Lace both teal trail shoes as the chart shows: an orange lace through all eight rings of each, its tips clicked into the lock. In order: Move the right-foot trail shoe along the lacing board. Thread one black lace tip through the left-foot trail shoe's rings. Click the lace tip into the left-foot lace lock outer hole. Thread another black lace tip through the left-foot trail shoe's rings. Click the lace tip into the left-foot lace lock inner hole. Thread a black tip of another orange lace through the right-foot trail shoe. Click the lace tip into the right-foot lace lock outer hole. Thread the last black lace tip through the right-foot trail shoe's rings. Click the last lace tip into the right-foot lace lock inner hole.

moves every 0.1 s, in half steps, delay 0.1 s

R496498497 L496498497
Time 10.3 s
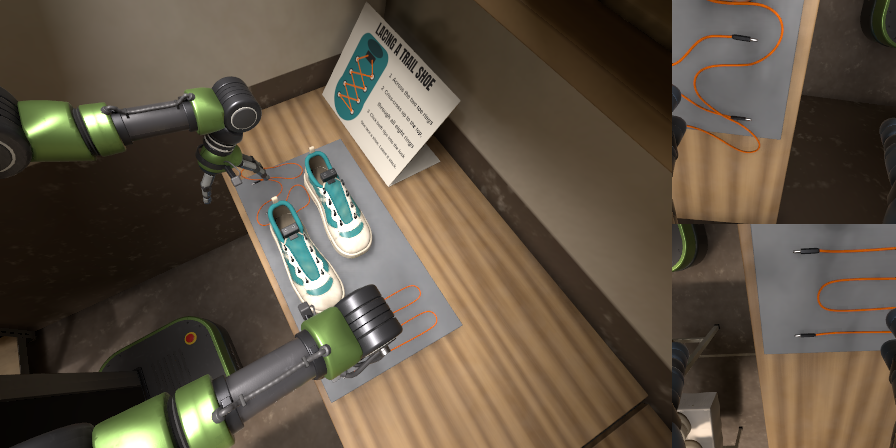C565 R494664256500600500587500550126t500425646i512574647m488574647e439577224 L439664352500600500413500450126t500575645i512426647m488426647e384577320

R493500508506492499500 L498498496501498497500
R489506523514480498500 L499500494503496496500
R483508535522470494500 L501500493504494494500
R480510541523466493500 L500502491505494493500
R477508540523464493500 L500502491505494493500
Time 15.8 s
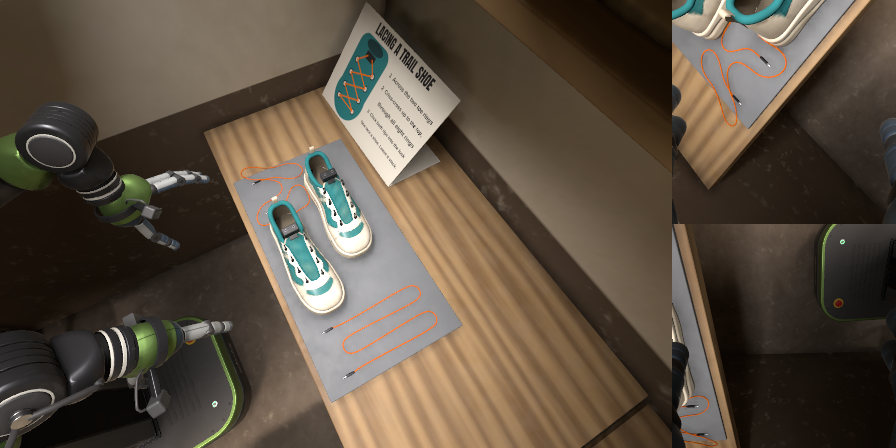C565 R436640258500600500414500448126t500425646i512574647m488574647e373603180 L424640323544586525460544420126t500575645i512426647m488426647e330604289

hold
B503501500
B510505499
B521511498
B532517497
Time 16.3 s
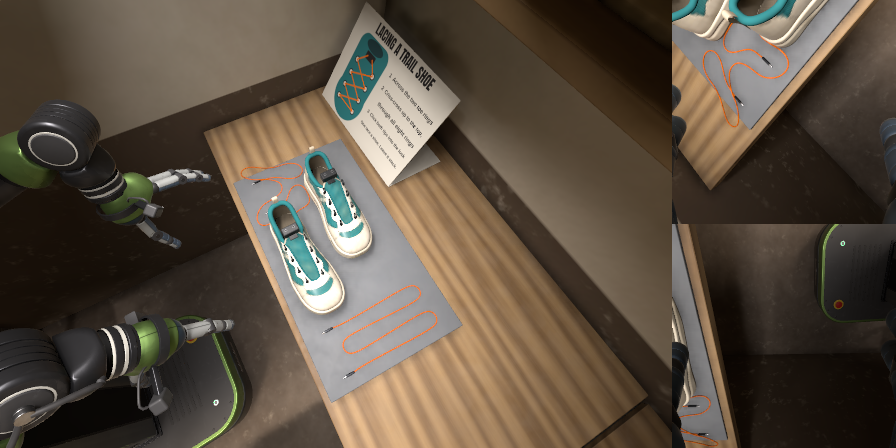C565 R438639260500600500415501448126t500425646i512574647m488574647e375603183 L426639325544586526460545420126t500575645i512426647m488426647e333604293

B541522497
B549526496
B555529495
B559530494
B560531495
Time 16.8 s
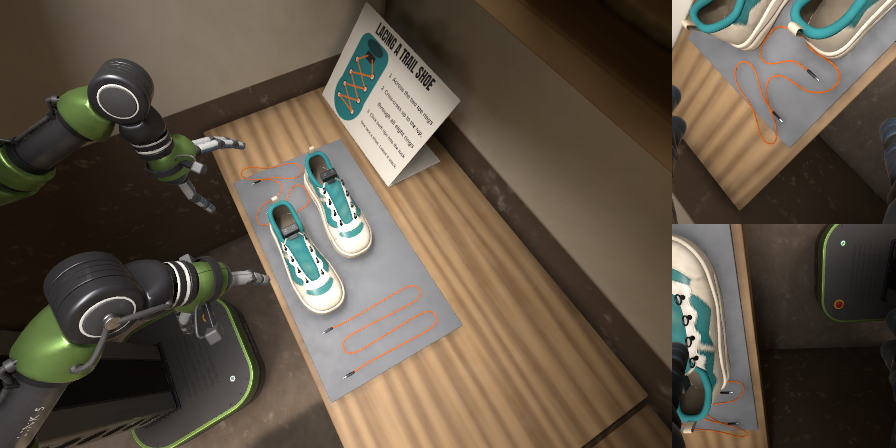C565 R455640284500600500414500449126t500425646i512574647m488574647e390603207 L444640349545586525459544420126t500575645i512426647m488426647e349604317

L498498496 B559531495
B557530495
B553528495
B548525496
B540521496
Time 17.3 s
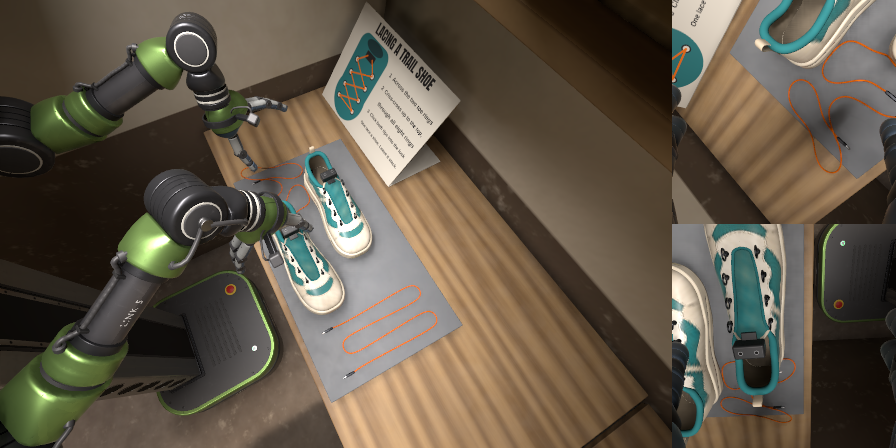C565 R471640307500600500413500451126t500425646i512574647m488574647e404603228 L462640372545586524457544421126t500575645i512426647m488426647e365604339

B530515497
B519510498
B509505500
hold
hold
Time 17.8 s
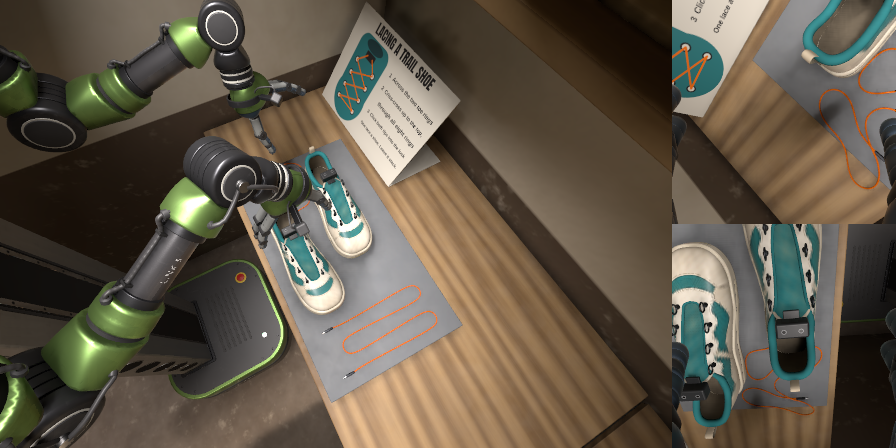C565 R479640317500600500413500451126t500425646i512574647m488574647e412603240 L470640382545586523457544421126t500575645i512426647m488426647e373604352

R499498498
hold
hold
hold
hold
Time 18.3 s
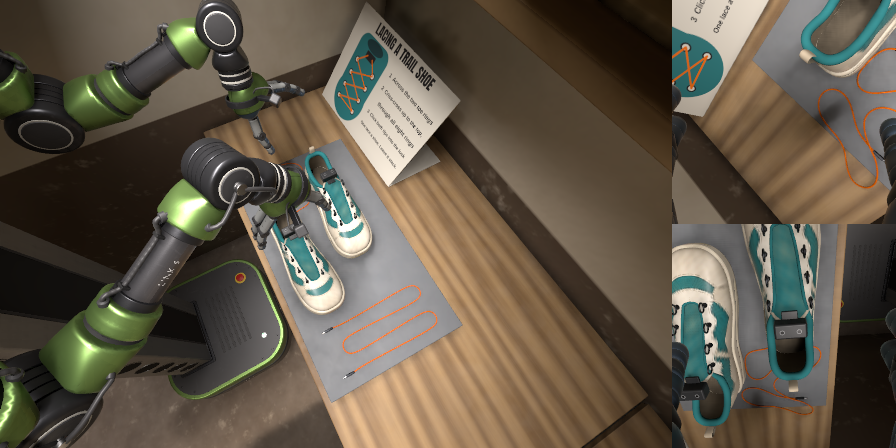C565 R479640316500600500413500451126t500425646i512574647m488574647e412603241 L470640382545586524457544421126t500575645i512426647m488426647e374604352

hold
hold
hold
hold
hold
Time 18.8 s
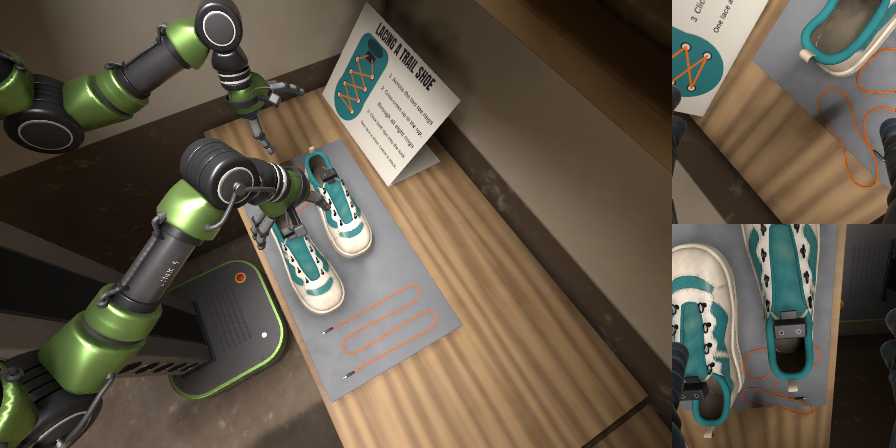C565 R479640316500600500413500451126t500425646i512574647m488574647e412603241 L470640382545586524457544421126t500575645i512426647m488426647e374604352

R498504501 L498504501
R497514499e500516500 L497514499e500516500
R496528497e500530500 L496528497e500530500
R496536497e500540500 L496534497e500540500
R499528498e501532502 L499526498e503532501
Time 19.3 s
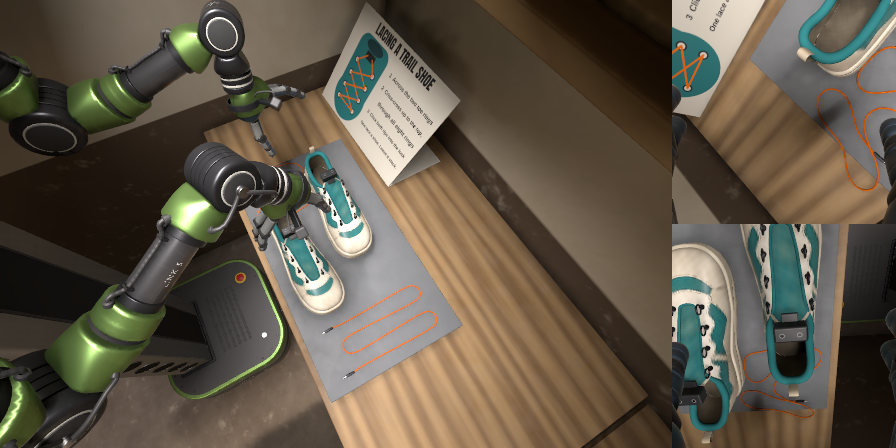C565 R479643316500600500413500451126t500425646i512574647m488574647e412605241 L470643382545586524457544421126t500575645i512426647m488426647e374606352

hold
hold
R497498499
hold
hold
L497500499
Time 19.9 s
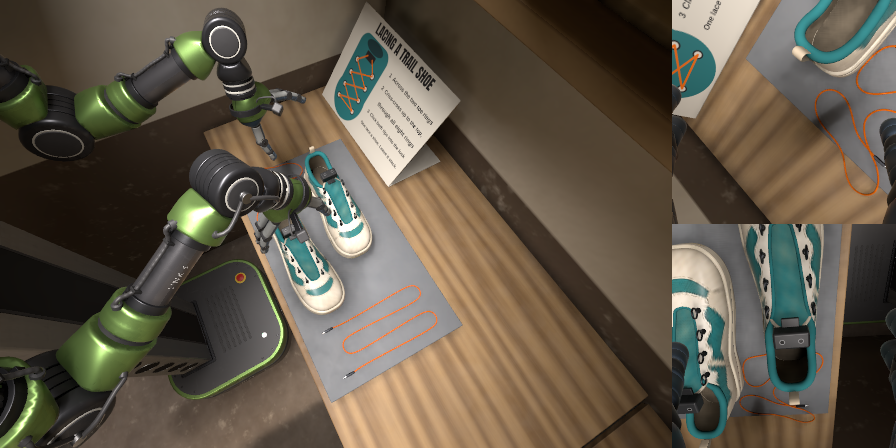C565 R479645316500600500413500451126t500425646i512574647m488574647e412609241 L470646382545586524457544421126t500575645i512426647m488426647e374610352

R497518499t500502500i500499500m500499500
R497552499t500507503i500494502m500494502
R496580500500502500500t500503500i500497500m500497500
R496594500t500505501i500496501m500496501
R496592500t500514503i500490503m500490503
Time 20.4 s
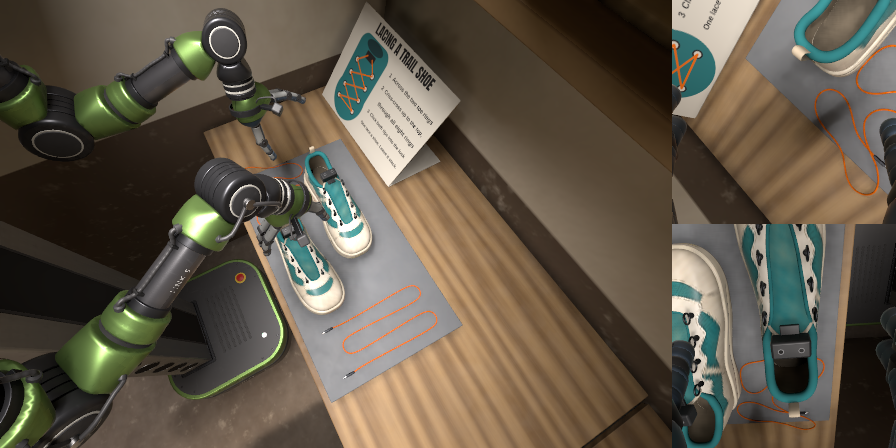C565 R478652316500600499412500452123t500430647i512570648m488570648e411609240 L470646382545586524457544421126t500575645i512426647m488426647e374610352

R497586499t500501500i500499500m500499500
R499580498t500507501i500494501m500494501
R499578498t500495498i500504498m500504498
R499574498t500504500i500498500m500498500
R497566499t500492498i500505498m500505498
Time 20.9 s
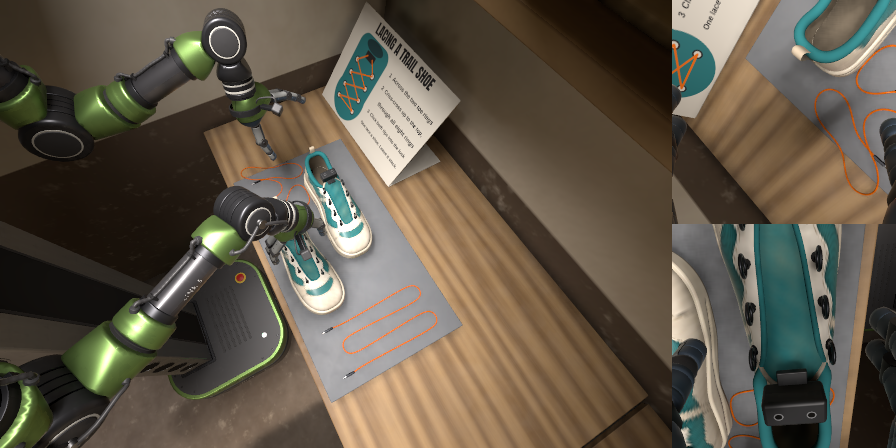C565 R478673316500600499412500452112t500436648i512565648m488565648e411609239 L470646382545586524457544421126t500575645i512426647m488426647e374610352

R497556499t500494498
R497546499
R499534498
hold
hold
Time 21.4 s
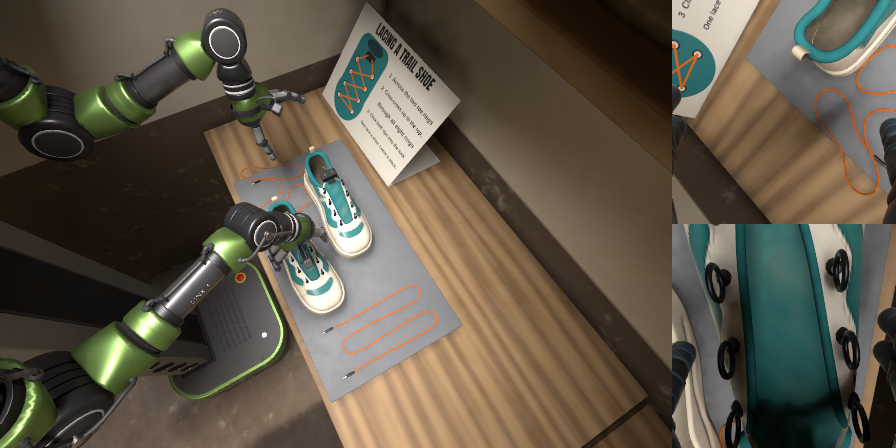C565 R478684316500600500412500452122t500430646i512569647m488569647e412609240 L470646382545586524457544421126t500575645i512426647m488426647e374610352

R497500499
R497500499
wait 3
R497498499
hold
hold
Rt500508500i500492500m500492500
Rt500512500i500489500m500489500
Rt500511500i500489500m500489500
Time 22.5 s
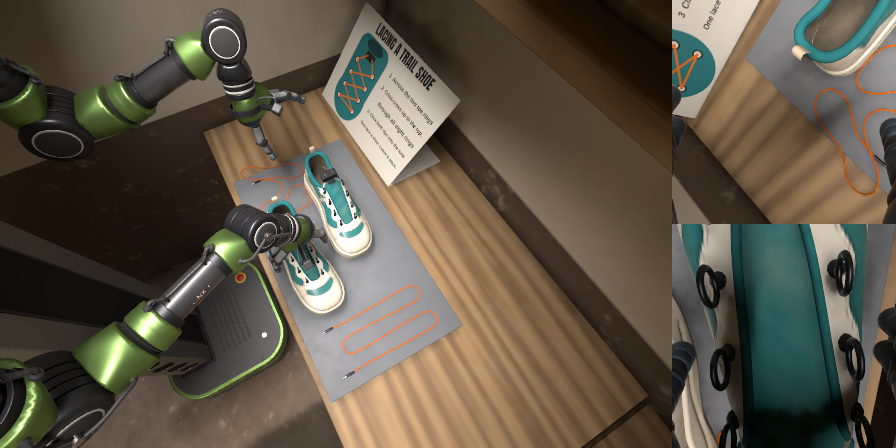C565 R478684316500600500412500452113t500434646i512564647m488564647e412609240 L470646382545586524457544421126t500575645i512426647m488426647e374610352

Rt500511500i500489500m500489500
Rt500511500i500489500m500489500
Rt500511500i500489500m500489500
Rt500511500i500501500m500489500
Rt500511500m500501500
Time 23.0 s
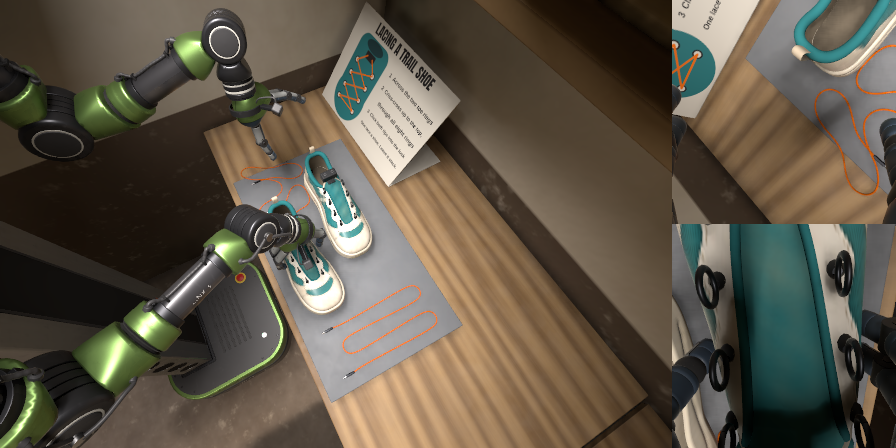C565 R478684316500600500412500452082t500452646i512551647m488549647e412609240 L470646382545586524457544421126t500575645i512426647m488426647e374610352

Rt500503500i500496500m500498500
Rt500511499i500488500m500489500
Rt500520497i500479499m500479498
Rt500523496i500478499m500477498
Rt500525496i500477499m500476498
Rm500477498
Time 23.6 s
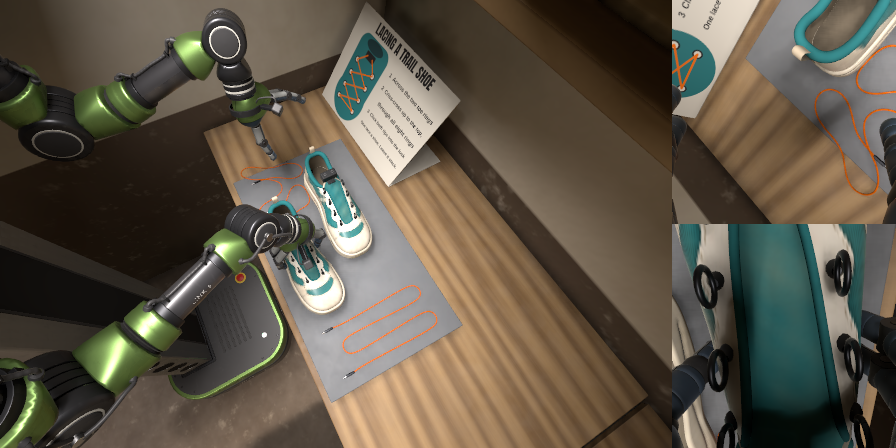C565 R478684316500600500412500452077t500455646i512551647m488548647e412609240 L470646382545586524457544421126t500575645i512426647m488426647e374610352

Rt500525496
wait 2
R499486498502502499500
R502476495
R505470473502508499500
R511472448500516500500
R513478425500524500500
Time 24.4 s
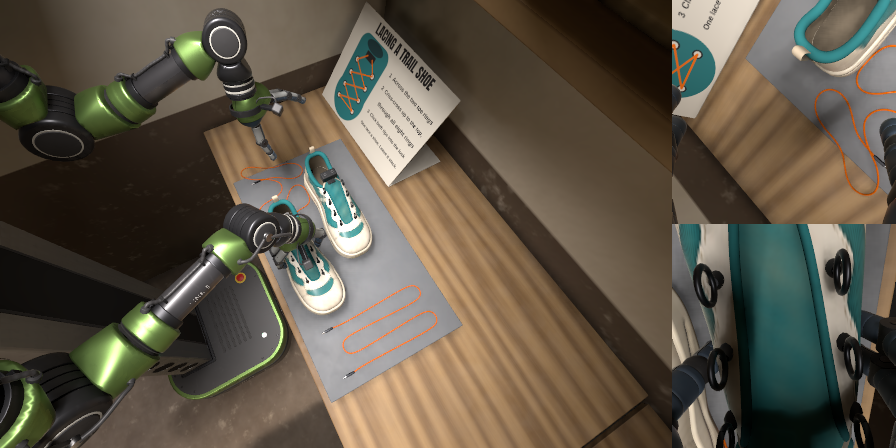C565 R478681315500600501411500454077t500455646i512551647m488548647e411609239 L470646382545586524457544421126t500575645i512426647m488426647e374610352

R518486414500528500500
R522492412499530498500
R526496412499532498500
R529496413499536498500
R533496417500540500500 L501500497
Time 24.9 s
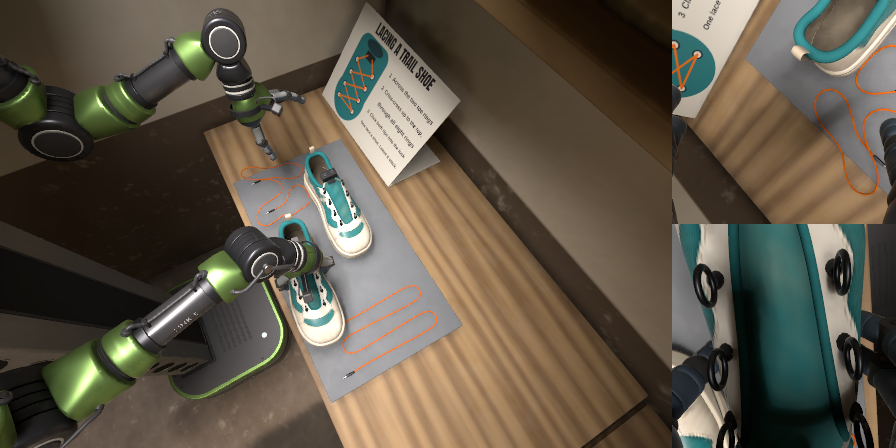C565 R483679298500600501404500472077t500455646i512551647m488548647e403607236 L470646382545586524457544421126t500575645i512426647m488426647e374610352

R536496423500544500500 L511502490500504500500
R539498433498546501500 L522506481501510502500
R542498444497546499500 L529508473501514502500
R545498456497548499500 L532508469502514504500
R547496469499548498500 L531508467501514502500
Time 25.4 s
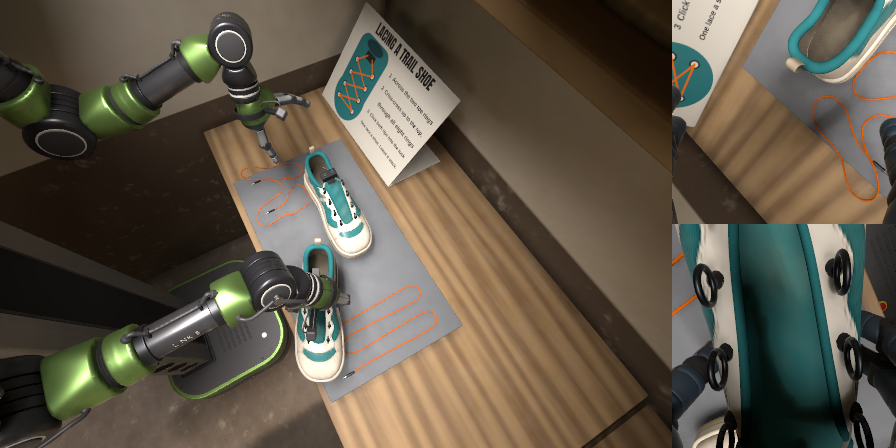C565 R491679282500600501400500503077t500455646i512551647m488548647e400607240 L473647379545586522453544423126t500575645i512426647m488426647e376610353

R548496479499546498500 L530506466501514502500
R547496491499546498500 L530506466501514502500
R547496502498546501500 L530506466501514502500
R549496514500546500500 L530506466501514502500
R552496524500546500500 L527506465499514503500
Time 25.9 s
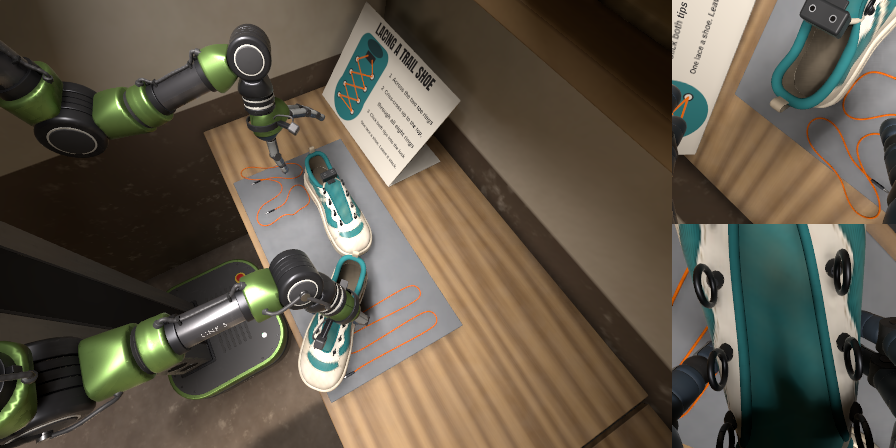C565 R502679278500600501409500541077t500455646i512551647m488548647e411610247 L481649371546587518444544430126t500575645i512426647m488426647e383609353

R551496533500546500500 L526506463500514504500
R551494542500546500500 L526504463502512504500
R551494551498546501500 L524504462501512502500
R553494559500546500500 L524504462501514502500
R552494566500546500500 L523504460501514502500
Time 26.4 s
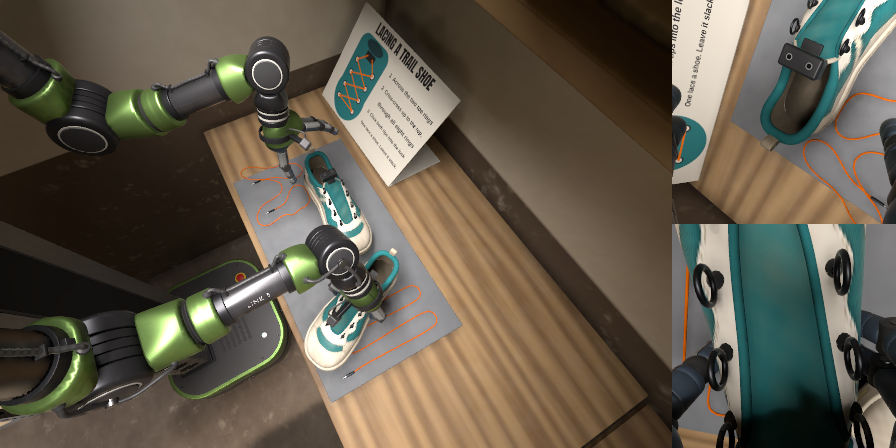C565 R513679285500600501426500567077t500455646i512551647m488548647e425610254 L486650364545588515437543435126t500575645i512426647m488426647e388608353

R552496571500544500500 L524504462501514502500
R549502574500542500500 L523502460501514502500
R545510570500538500500 L520502459501514502500
R528518549500526500500 L519502457501512502500
R511522523 L518502460501512502500
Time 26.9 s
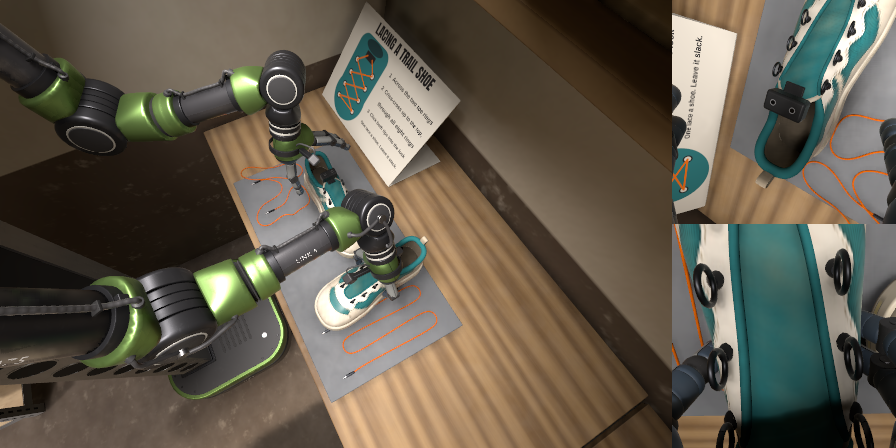C565 R524680300500600500451500587077t500455646i512551647m488548647e444606268 L492651356545589510430542442126t500575645i512426647m488426647e394607352

R501518506 L512500470
hold
hold
hold
hold
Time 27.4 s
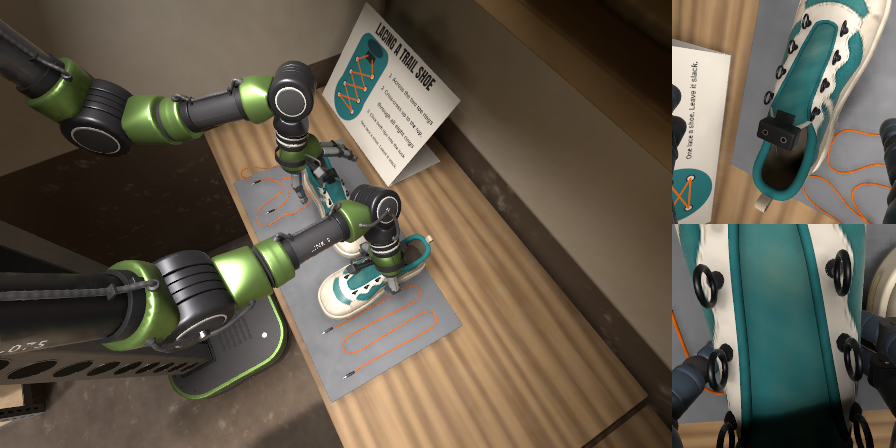C565 R526684303500600500456500590077t500455646i512551647m488548647e449604272 L495652350545589509427542446126t500575645i512426647m488426647e397606351

hold
hold
L496498500
hold
hold
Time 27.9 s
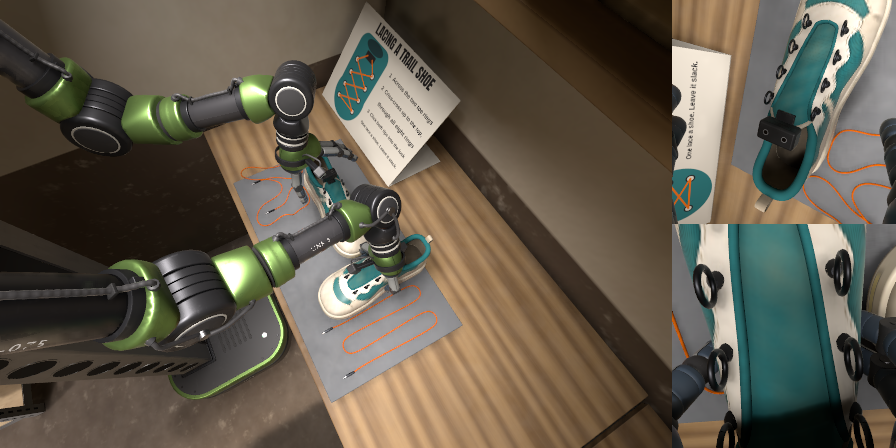C565 R526684303500600500456500590077t500455646i512551647m488548647e449604272 L494652350545589508427542446126t500575645i512426647m488426647e397606351

hold
hold
L504528505501504511500t500497500i500501500m500501500
L511560508501508521500t500492503i500506502m500506502
R497496499 L513580509501510526500t500497500i500503500m500503500
L512578507502508523500t500495502i500505502m500505502
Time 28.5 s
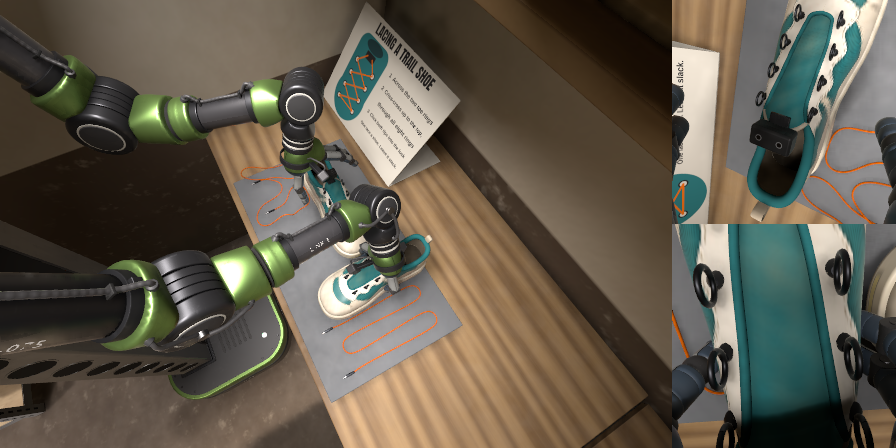C565 R526684303500600500456500590077t500455646i512551647m488548647e449604272 L495658351538592508422537448124t500571647i512429647m488429647e400605352

L509572505501506520500t500487503i500510503m500510503
L506568504501506520500t500499500i500501500m500501500
L506566504499506525500t500494501i500505501m500505501
L506562504499506529500t500508496i500495497m500495497
L506552504500504527500t500500499i500499499m500499499
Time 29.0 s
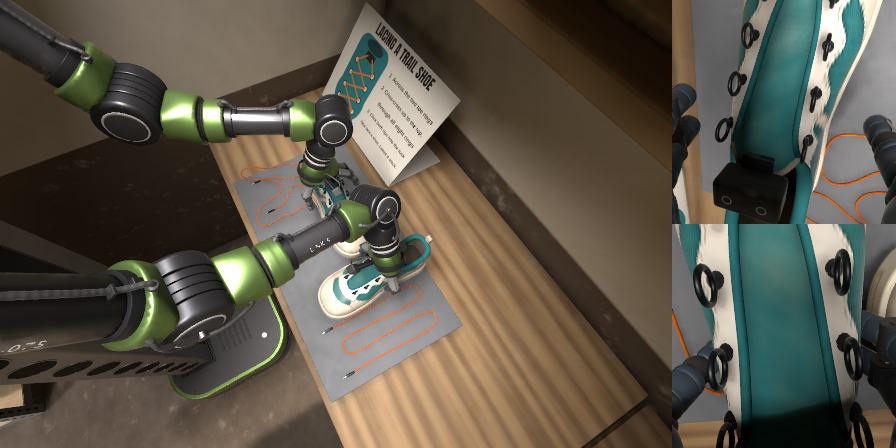C565 R526684303500600500456500590077t500455646i512551647m488548647e449604271 L498674352522597506415523453111t500564648i512435649m488435649e413600352

L504542503499502521500t500506498i500495498m500495498
L501534502t500504499i500497499m500497499
L499530503i500498499m500498499
L498520501
L498508501500500500500
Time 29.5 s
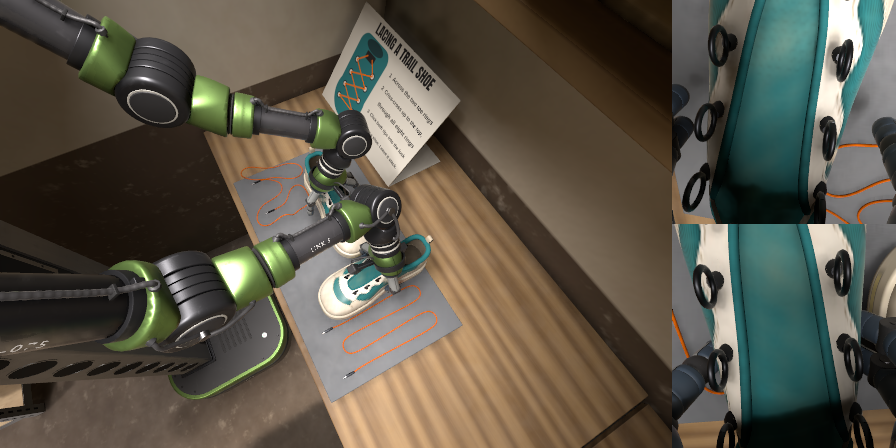C565 R526684303500600500456500590077t500455646i512551647m488548647e449604271 L499683353511599506412512454122t500570646i512431647m488431647e429590353

L497500499
hold
hold
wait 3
L496496500
hold
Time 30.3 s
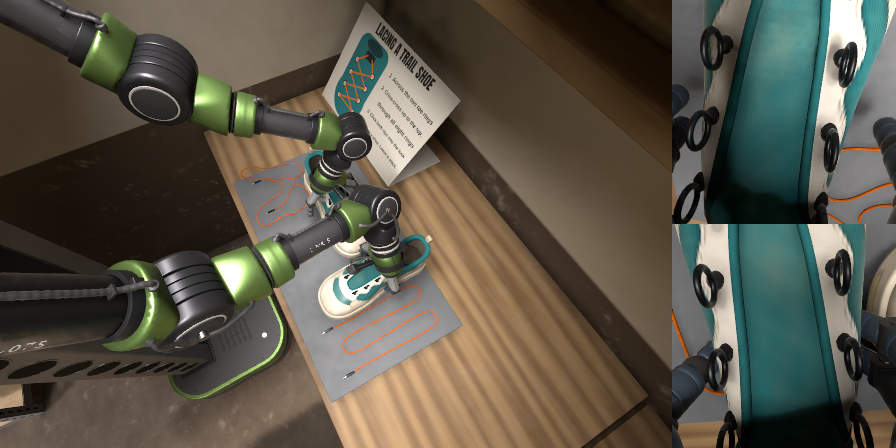C565 R526684303500600500456500590077t500455646i512551647m488548647e449604271 L499684353510599506412512454122t500570646i512431647m488431647e430588353

hold
hold
Lt500492500i500508500m500508500
Lt500489500i500512500m500512500
Lt500489500i500511500m500511500
Lt500489500i500511500m500511500
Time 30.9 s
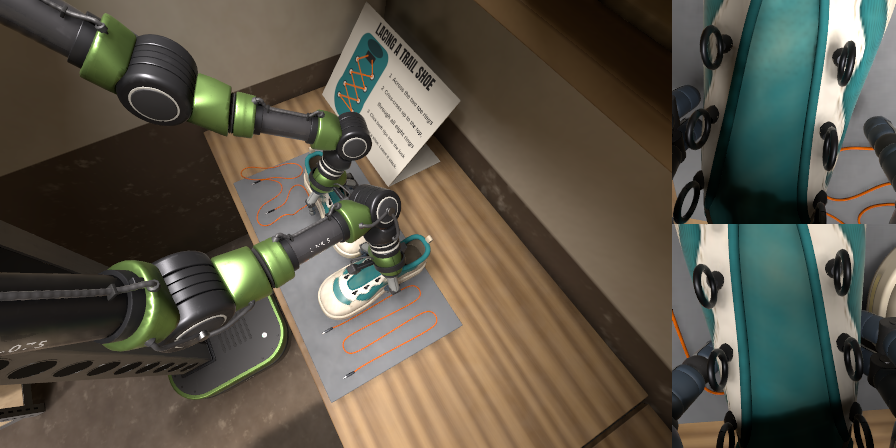C565 R526684303500600500456500590077t500455646i512551647m488548647e449604271 L499684353510599506412512454102t500560646i512441647m488441647e430589353

Lt500489500i500512500m500512500
Lt500489500i500512500m500512500
Lt500489500i500499500m500511500
Lt500489500m500498500
Lt500497500i500504500m500503500
